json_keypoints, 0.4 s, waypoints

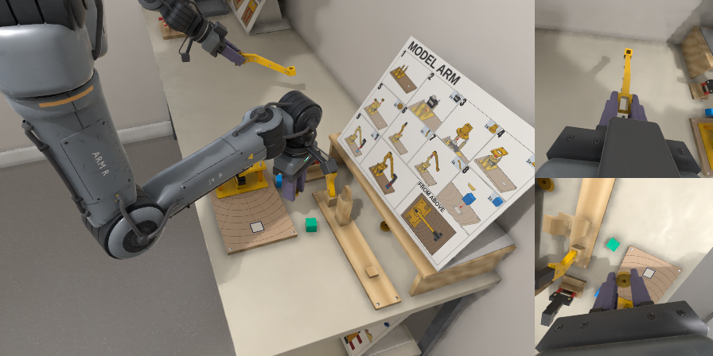R 385 -106 123, 0 -1 -100, -81 -58 0, 25. L 393 398 179, 74 -9 -67, -12 -99 0, 22. Base. Camera 140 -680 793, 21 67 -71, 95 -30 1
{"right": {"points": [384.8, -104.5, 243.4, 403.6, -92.5, 123.3, 366.9, -119.0, 123.5]}, "left": {"points": [304.7, 409.0, 259.4, 390.7, 376.9, 179.3, 395.9, 418.7, 179.2]}, "base": [0.0, 0.0, 0.000]}

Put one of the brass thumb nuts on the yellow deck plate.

{"right": {"points": [361.2, 5.9, 246.2, 370.0, 9.8, 126.1, 352.3, 0.4, 126.2]}, "left": {"points": [304.4, 409.1, 259.5, 391.9, 387.8, 179.5, 394.4, 407.9, 179.5]}, "base": [0.0, 0.1, 0.000]}
